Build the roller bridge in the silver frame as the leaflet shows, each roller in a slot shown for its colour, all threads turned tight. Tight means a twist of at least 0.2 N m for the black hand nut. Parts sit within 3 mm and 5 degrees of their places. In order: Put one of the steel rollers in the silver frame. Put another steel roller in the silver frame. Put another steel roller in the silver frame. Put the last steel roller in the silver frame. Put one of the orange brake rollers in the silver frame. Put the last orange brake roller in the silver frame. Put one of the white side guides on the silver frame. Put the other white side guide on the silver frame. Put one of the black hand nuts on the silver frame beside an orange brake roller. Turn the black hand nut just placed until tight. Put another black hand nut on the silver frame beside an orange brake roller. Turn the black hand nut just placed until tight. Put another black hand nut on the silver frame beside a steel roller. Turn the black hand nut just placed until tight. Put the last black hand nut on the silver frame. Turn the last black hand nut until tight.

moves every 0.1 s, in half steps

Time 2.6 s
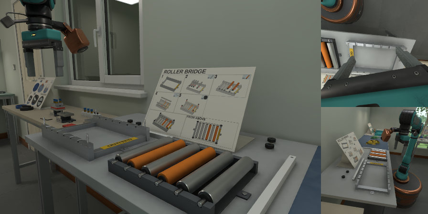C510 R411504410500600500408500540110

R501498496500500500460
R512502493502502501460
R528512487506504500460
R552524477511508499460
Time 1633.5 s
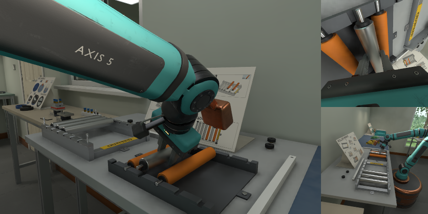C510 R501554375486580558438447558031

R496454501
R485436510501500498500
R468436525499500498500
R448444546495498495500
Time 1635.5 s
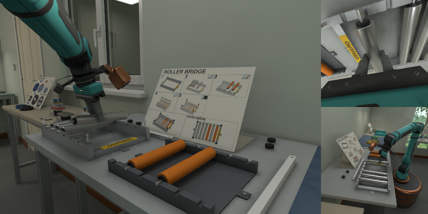C510 R444543426518596520427499568031

R498518499
hold
hold
hold
hold
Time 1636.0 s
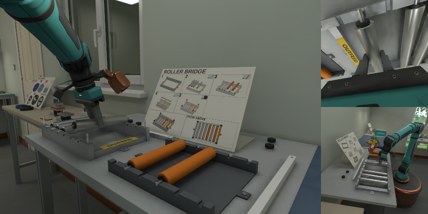C510 R444546426518596520427499568031

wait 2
R503494497
R503494497501500498500
hold
R501496498
hold
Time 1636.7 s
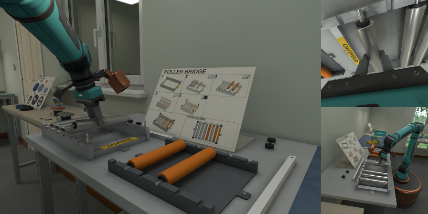C510 R444545426519596520427500568031

hold
R501506498
R500516500
R501520502
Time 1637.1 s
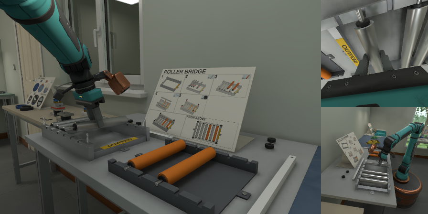C510 R444548426519596520427500568031

R503516503
R507508504
R507504504
R505504504502498499500
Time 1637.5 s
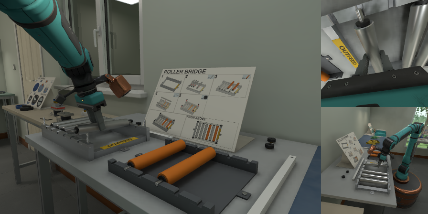C510 R445550427519596520427500568031

R502508501505498497500
R502510499505498495500
R501512498505500495500
R501512498505500495500
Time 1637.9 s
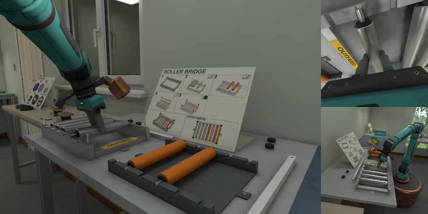C510 R444552427521595523426500568031

R499510496505500495500
hold
R499500496
hold
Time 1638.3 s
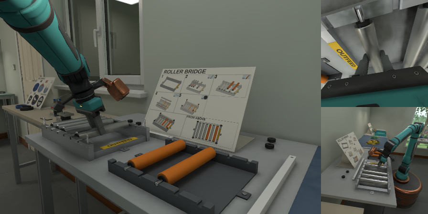C510 R444554427522594525426500568031

hold
R501498498500500500510
R501498498500500500507
hold
hold
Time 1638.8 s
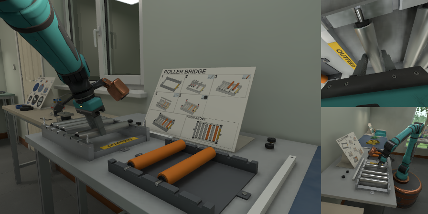C510 R444554427522594524426500568038

hold
hold
hold
hold
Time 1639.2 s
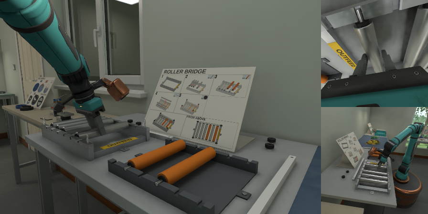C510 R444554427522594524426500568038

hold
R496478491
R494458484500500500497
R500440471502500501500
R511440459503500503500
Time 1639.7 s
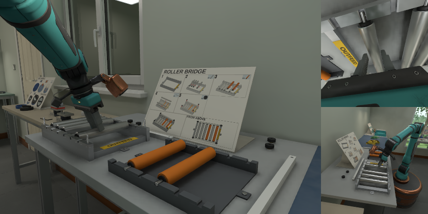C510 R444549425523594524426500568035

R535452441507500506500
R557470427510502509500
R578484413512502509500
R588490406512500509500
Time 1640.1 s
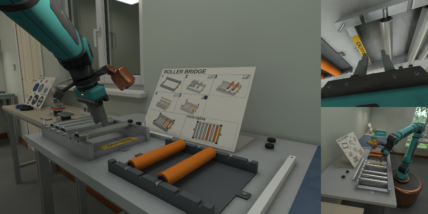C510 R452543414518594529427493568035

R591492403512500509500
R591492401514500510500
R591492403514502508500
R591492403512502508500
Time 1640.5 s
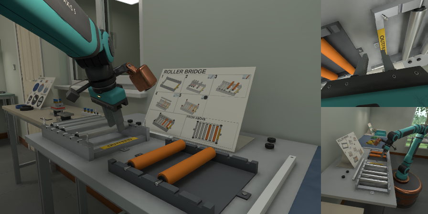C510 R468542398512592537427483567035

R590492404512500508500
R588492406512500509500
R584494413512500508500
R577500422511502507500
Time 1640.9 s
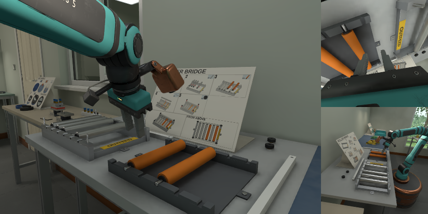C510 R483541382507590543429474565035

R565516445509502505500
R550534470505502504500
R533544494
R518542509500500500500
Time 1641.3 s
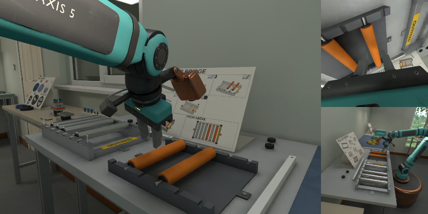C510 R492545375505588547430469564035

R508528510
hold
hold
hold
hold
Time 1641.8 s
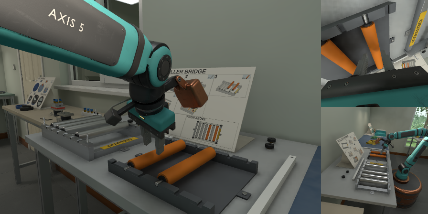C510 R493549377505588547430469564035

hold
R498500499
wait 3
R500512506
R500526515
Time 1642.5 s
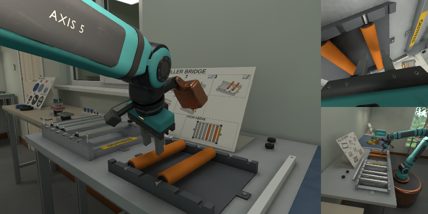C510 R493550377505588547430469564035

R501540521
R502542523
R502540521
R501534519
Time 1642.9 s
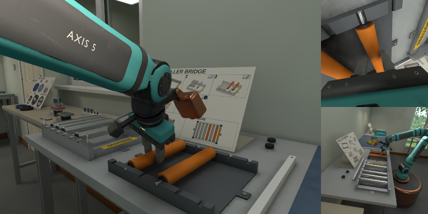C510 R494557381505588547430469564035

R501522513
R499508504502500501500
R500500500
hold
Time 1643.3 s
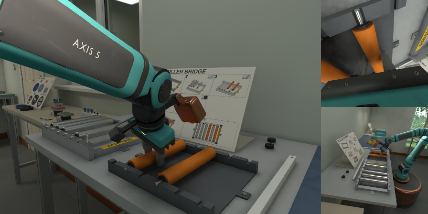C510 R494560382504588548430469564035

hold
R501498498500500500465
hold
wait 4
R498496499
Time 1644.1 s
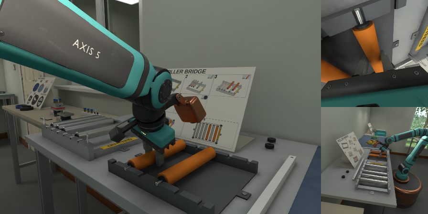C510 R494560383504588548430469564031

R496494501
R493492502
R493490504
R491488504
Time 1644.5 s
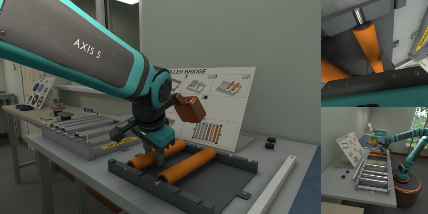C510 R494560383505588547430469564031

R490486506
hold
hold
hold
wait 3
